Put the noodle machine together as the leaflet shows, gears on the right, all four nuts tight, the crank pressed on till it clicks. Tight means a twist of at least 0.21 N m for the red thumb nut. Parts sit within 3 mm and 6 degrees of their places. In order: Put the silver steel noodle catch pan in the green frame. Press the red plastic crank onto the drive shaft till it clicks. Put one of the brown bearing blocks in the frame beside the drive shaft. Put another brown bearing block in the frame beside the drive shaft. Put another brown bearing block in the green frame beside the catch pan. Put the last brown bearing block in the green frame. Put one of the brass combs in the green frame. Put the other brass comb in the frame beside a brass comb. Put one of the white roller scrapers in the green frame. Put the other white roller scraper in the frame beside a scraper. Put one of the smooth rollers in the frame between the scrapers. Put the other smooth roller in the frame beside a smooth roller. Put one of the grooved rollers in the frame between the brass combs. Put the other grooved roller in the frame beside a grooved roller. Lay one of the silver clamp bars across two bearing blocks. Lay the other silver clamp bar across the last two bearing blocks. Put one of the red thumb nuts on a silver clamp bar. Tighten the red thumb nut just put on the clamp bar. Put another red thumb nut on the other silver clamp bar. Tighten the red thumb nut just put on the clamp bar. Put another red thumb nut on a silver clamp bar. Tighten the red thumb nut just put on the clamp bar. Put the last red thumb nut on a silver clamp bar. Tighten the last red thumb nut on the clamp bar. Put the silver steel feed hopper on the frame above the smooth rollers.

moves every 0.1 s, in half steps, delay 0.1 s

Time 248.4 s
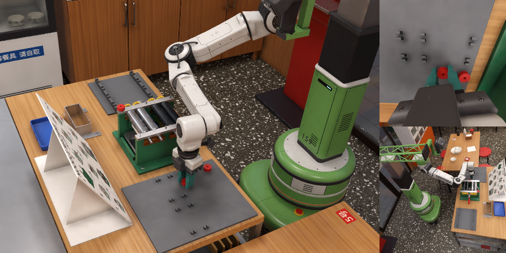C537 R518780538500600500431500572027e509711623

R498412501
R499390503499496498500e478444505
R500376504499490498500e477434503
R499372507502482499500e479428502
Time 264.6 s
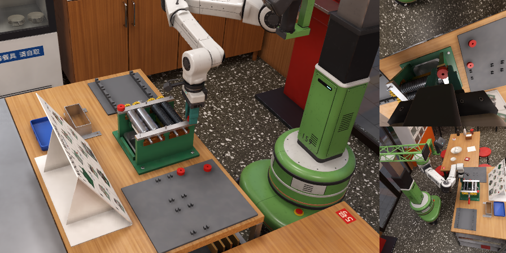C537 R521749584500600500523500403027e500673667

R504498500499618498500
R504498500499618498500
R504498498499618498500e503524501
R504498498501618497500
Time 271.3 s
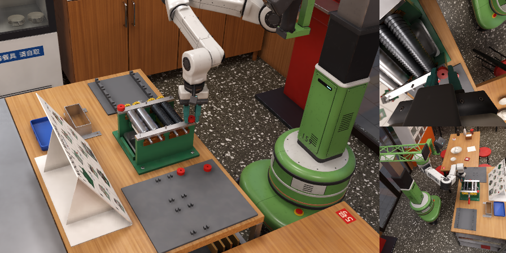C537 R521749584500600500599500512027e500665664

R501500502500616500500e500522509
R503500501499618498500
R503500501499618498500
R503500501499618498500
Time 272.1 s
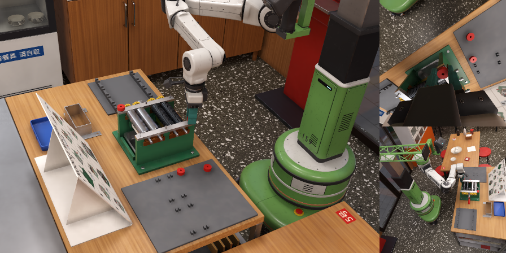C537 R521749584500600500502500400027e501675667

R504500500499618498500
R504500498499618498500e504526503
R504500498499618498500
R504500498499618498500
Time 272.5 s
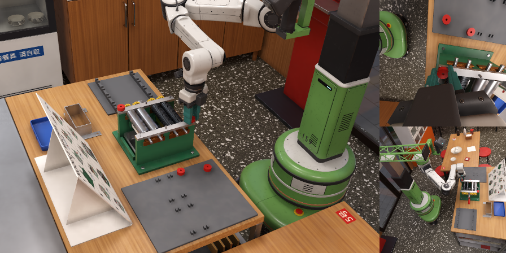C537 R521749584500600500433499426027e501682668

R502500499499618498500
R502500499499620498500e506532504
R502500499499620498500
R502500499499618498500
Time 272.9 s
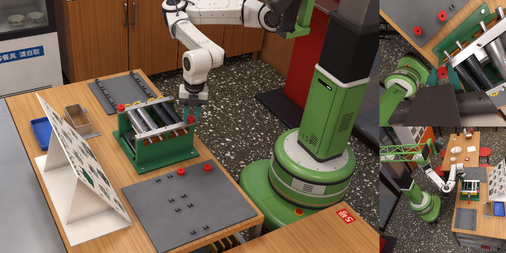C537 R521749584499600500401499513027e503688668

R501500497499618498500e508534503
R501500497499618498500
R501500497499618498500
R501500497497618499500e511536503
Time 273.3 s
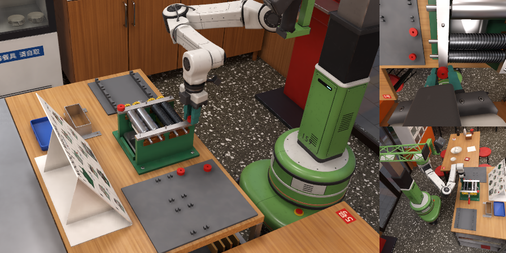C537 R521749584500600500445499584027e504695668

R500500500497618499500
R500500500497620499500
R500500500499620498500e514538497
R500500500500592500500
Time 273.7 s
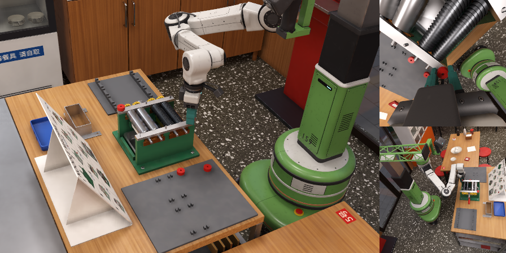C537 R521749584500600500528500596027e507704668

R500500500500546500500
R500500500500514500500
hold
hold
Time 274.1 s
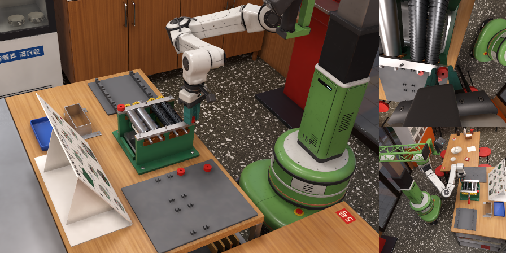C537 R521749584500600500565500576027e508707668

R500500500500500500514
R500500500500500500509
hold
hold
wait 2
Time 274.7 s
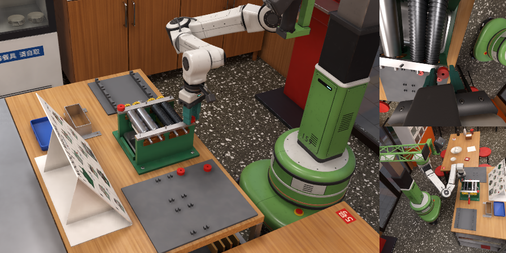C537 R521749584500600500565500576033e508707668

R500498500500492500500e495486503
R502498499500454500500e481448503
R502498499498414501500e479438504
R500500500498394501500
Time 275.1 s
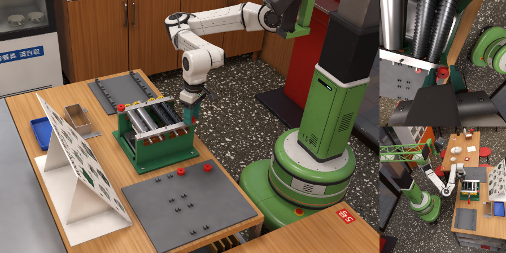C537 R521749584500600500547500588036e506703668

R500500500500390500500
R500500500500390500500e490464498
R502498499500390500500
R502498499500390500500
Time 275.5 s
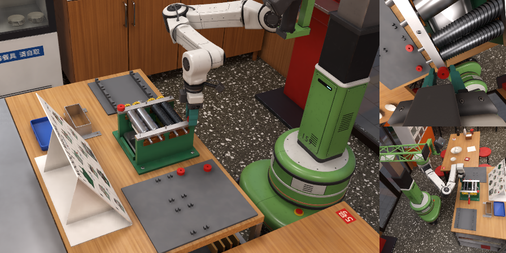C537 R521750584500600500470501595036e504694669

R502500499500388500500e493468499
R500500500498390501500
R500498500498390501500e498486501
R501500502500390500500
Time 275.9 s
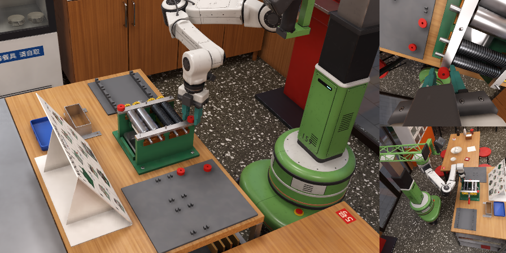C537 R521750584500600499410500545036e502687668

R501498502501390502500
R501498502501390502500
R500498500500388500500
R500500500500388500500e495472496
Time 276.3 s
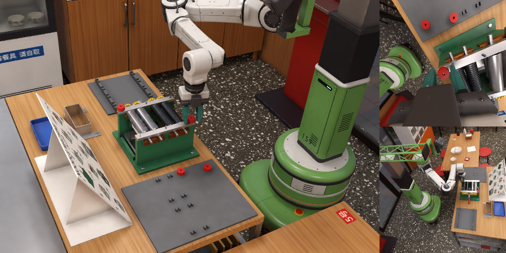C537 R521749584500600500406500466036e502684668

R501500502498390501500
R501500502498390501500e497468499
R500498500500396500500
R500498500501434502500
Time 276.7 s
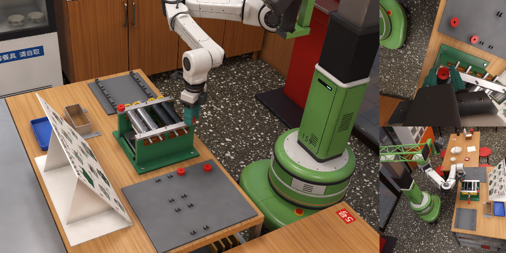C537 R521749584500600499459500409036e501678668

R500500500500476500500
R500500500500496500500
hold
hold
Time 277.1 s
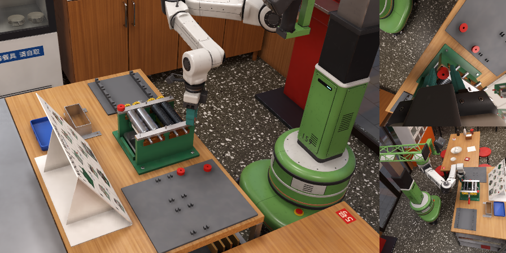C537 R521750584500600500478500402036e501676667

R501498502500500500464
hold
hold
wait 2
R500500500
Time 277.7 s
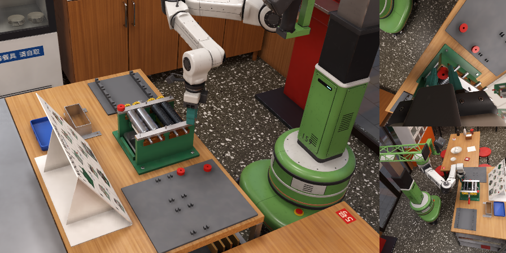C537 R521749584500600500478500402028e501676667

hold
hold
R500500500500526500500
R500500500500568500500
R500500500500600500500
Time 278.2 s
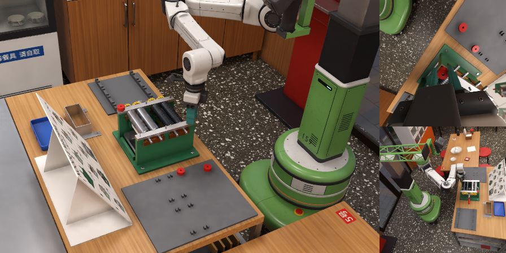C537 R521749584500600500476500403027e501676667

R500500500500610500500e503526505
R500500500499612498500
R501500502499612498500
R501500502499612498500e505526506
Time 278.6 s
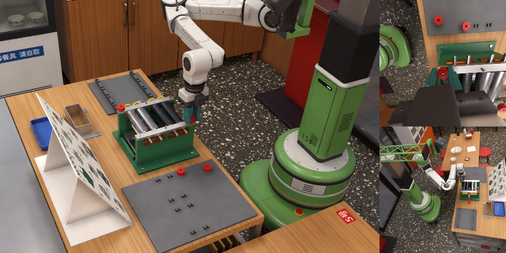C537 R521749584500600500413500450027e501682668

R503500501502612499500
R503500501501612497500
R503500501499612498500
R503500501499612498500e507530501
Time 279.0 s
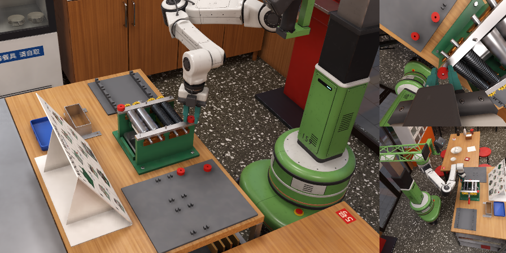C537 R521749584500600500404500529027e502688668

R503500501501612497500
R503500501499602498500
R503500501499584498500
R502500499499568498500e505518502
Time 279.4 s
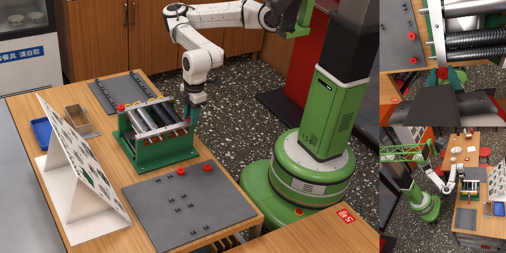C537 R521749584500600500453500588027e504695669

R501500497499558498500
R501500497500542500500
hold
R502500499
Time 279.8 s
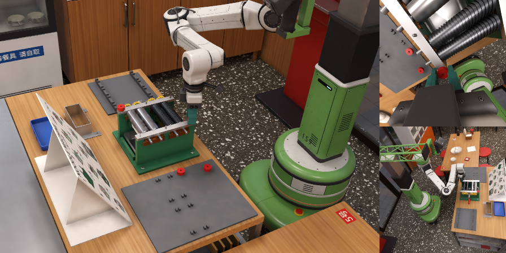C537 R521749584500600500492500600027e505698669

hold
hold
R502500499499502498514
R502500499499502498510
hold
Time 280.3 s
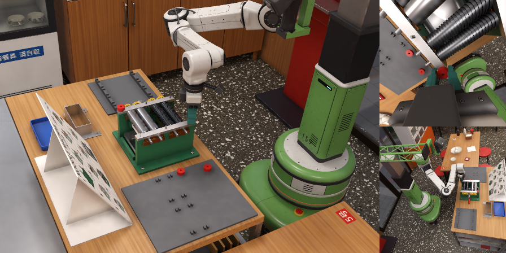C537 R521749584500600500494500600027e505698669

hold
hold
hold
hold
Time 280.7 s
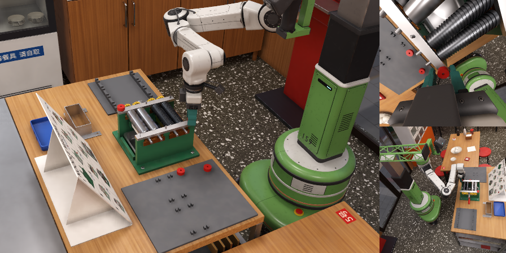C537 R521750584501600500495500600037e505698669

hold
R500490500
R500476500
R499456494498494501500
R495440482498484501500
R490458458500466500500
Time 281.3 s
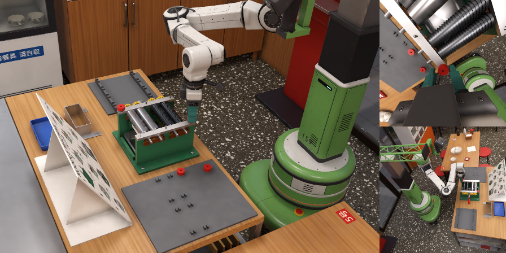C537 R521745584500600499493501600037e504696668

R484502429500442500500e482480430
R483542410500426500500
R480560404501420502500
R481570411499424503500
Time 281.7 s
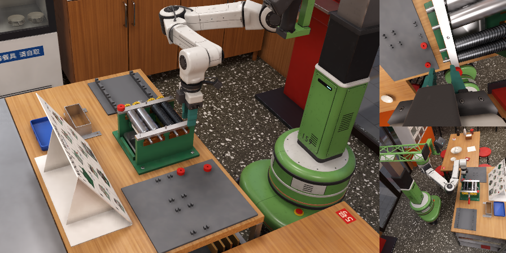C537 R518743571501600499457501590037e501692655

R483574419498432501500
R486572438498446501500e507520443
R490566458498464501500e507518461
R496554479498480501500
